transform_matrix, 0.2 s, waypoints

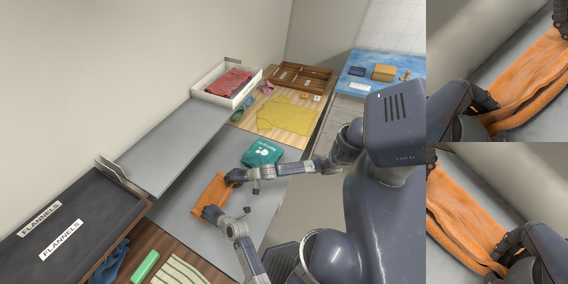R 500 -98 18, 31 8 -95, 92 24 32, 16, tips 16 35 122, 21 65 124, 4 67 125, -13 65 122, -28 66 109. L 497 93 18, 31 -8 -95, -91 25 -32, 14, tips 16 -37 121, 21 -64 125, 4 -67 124, -12 -65 122, -28 -66 110. Base. Camera 186 433 978, 43 -56 -71, -84 -54 -8
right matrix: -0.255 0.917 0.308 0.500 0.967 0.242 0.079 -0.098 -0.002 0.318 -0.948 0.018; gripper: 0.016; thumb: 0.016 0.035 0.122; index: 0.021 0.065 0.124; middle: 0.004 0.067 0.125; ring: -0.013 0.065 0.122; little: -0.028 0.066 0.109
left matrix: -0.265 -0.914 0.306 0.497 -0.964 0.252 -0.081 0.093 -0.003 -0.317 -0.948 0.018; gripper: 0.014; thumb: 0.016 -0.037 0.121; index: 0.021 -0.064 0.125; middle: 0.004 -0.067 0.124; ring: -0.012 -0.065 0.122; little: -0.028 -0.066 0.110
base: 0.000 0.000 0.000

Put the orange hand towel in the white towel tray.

right matrix: -0.257 0.892 0.371 0.503 0.966 0.238 0.096 -0.099 -0.003 0.384 -0.924 0.016; gripper: 0.000; thumb: 0.016 0.045 0.119; index: 0.021 0.057 0.123; middle: 0.004 0.061 0.124; ring: -0.013 0.061 0.122; little: -0.028 0.063 0.109
left matrix: -0.257 -0.891 0.374 0.498 -0.966 0.238 -0.096 0.094 -0.003 -0.386 -0.922 0.018; gripper: 0.000; thumb: 0.016 -0.045 0.119; index: 0.020 -0.056 0.122; middle: 0.004 -0.061 0.123; ring: -0.012 -0.061 0.122; little: -0.028 -0.063 0.110
